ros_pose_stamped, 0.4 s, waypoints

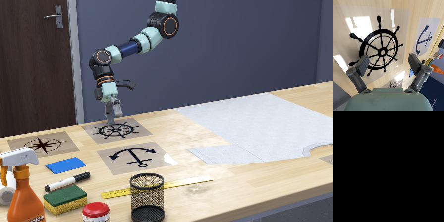R 358 208 894, 2 58 -81, 3 81 58, 96. Base. Camera 974 1856 1503, -42 -85 -31, -89 45 -2
pose: {position: {x: 0.3579, y: 0.2083, z: 0.8939}, orientation: {x: 0.018, y: 0.952, z: 0.307, w: 0.003}}
gripper: {position: 0.0959}
base: {forward: 0.0000, left: 0.0000, turn_left: 0.000}

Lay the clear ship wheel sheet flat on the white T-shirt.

pose: {position: {x: 0.3507, y: 0.0743, z: 0.8980}, orientation: {x: 0.002, y: 0.931, z: 0.365, w: -0.004}}
base: {forward: -0.0003, left: 0.0000, turn_left: 0.000}
